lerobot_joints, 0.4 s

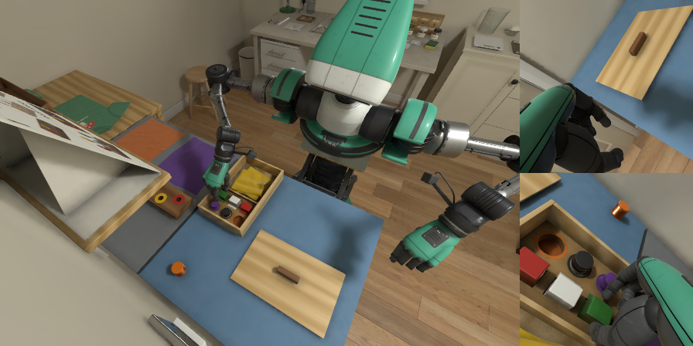R joints 98 90 -87 138 57 -63 54, 459 -273 827, 0 -1 -100, 100 3 0, 19, tips 16 22 125, 15 71 126, 6 43 72, -10 40 62, -22 39 57. L joints 95 103 -65 134 101 -61 2, 423 298 926, 1 -1 -100, -86 50 -1, 18, tips 15 -24 124, 15 -70 126, 7 -43 74, -10 -40 66, -22 -39 59. Torso joints 139. Base. Camera 794 120 1534, -53 -35 -77, -52 85 -3
{"right_j1.pos": 98.3, "right_j2.pos": 90.2, "right_j3.pos": -87.1, "right_j4.pos": 138.3, "right_j5.pos": 57.1, "right_j6.pos": -63.3, "right_j7.pos": 54.1, "right_grip.pos": 20, "right_thumb_x.pos": 15.6, "right_thumb_y.pos": 22.5, "right_thumb_z.pos": 124.7, "right_index_x.pos": 15.1, "right_index_y.pos": 70.9, "right_index_z.pos": 126.0, "right_middle_x.pos": 6.3, "right_middle_y.pos": 43.0, "right_middle_z.pos": 71.9, "right_ring_x.pos": -10.2, "right_ring_y.pos": 40.1, "right_ring_z.pos": 62.3, "right_little_x.pos": -21.6, "right_little_y.pos": 39.0, "right_little_z.pos": 57.2, "left_j1.pos": 95.3, "left_j2.pos": 103.0, "left_j3.pos": -65.2, "left_j4.pos": 133.6, "left_j5.pos": 100.8, "left_j6.pos": -61.4, "left_j7.pos": 2.1, "left_grip.pos": 19, "left_thumb_x.pos": 15.3, "left_thumb_y.pos": -23.9, "left_thumb_z.pos": 124.4, "left_index_x.pos": 15.1, "left_index_y.pos": -70.0, "left_index_z.pos": 125.9, "left_middle_x.pos": 6.5, "left_middle_y.pos": -43.5, "left_middle_z.pos": 73.7, "left_ring_x.pos": -9.9, "left_ring_y.pos": -40.5, "left_ring_z.pos": 66.2, "left_little_x.pos": -21.6, "left_little_y.pos": -39.5, "left_little_z.pos": 59.0, "t1.pos": 138.5, "forward.pos": 0.0, "left.pos": 0.0, "turn_left.pos": 0.0}

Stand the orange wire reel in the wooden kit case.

{"right_j1.pos": 101.3, "right_j2.pos": 90.1, "right_j3.pos": -82.7, "right_j4.pos": 138.2, "right_j5.pos": 63.8, "right_j6.pos": -67.7, "right_j7.pos": 51.4, "right_grip.pos": 20, "right_thumb_x.pos": 15.6, "right_thumb_y.pos": 22.2, "right_thumb_z.pos": 124.8, "right_index_x.pos": 15.1, "right_index_y.pos": 70.2, "right_index_z.pos": 125.5, "right_middle_x.pos": 6.0, "right_middle_y.pos": 44.0, "right_middle_z.pos": 74.5, "right_ring_x.pos": -10.2, "right_ring_y.pos": 40.0, "right_ring_z.pos": 65.0, "right_little_x.pos": -21.6, "right_little_y.pos": 39.1, "right_little_z.pos": 59.8, "left_j1.pos": 95.3, "left_j2.pos": 103.0, "left_j3.pos": -65.2, "left_j4.pos": 133.6, "left_j5.pos": 100.8, "left_j6.pos": -61.4, "left_j7.pos": 2.1, "left_grip.pos": 19, "left_thumb_x.pos": 14.6, "left_thumb_y.pos": -24.4, "left_thumb_z.pos": 124.4, "left_index_x.pos": 15.1, "left_index_y.pos": -69.8, "left_index_z.pos": 125.9, "left_middle_x.pos": 6.5, "left_middle_y.pos": -43.8, "left_middle_z.pos": 73.6, "left_ring_x.pos": -9.9, "left_ring_y.pos": -40.5, "left_ring_z.pos": 66.3, "left_little_x.pos": -21.4, "left_little_y.pos": -39.4, "left_little_z.pos": 58.7, "t1.pos": 138.5, "forward.pos": -0.1, "left.pos": 0.0, "turn_left.pos": 0.0}
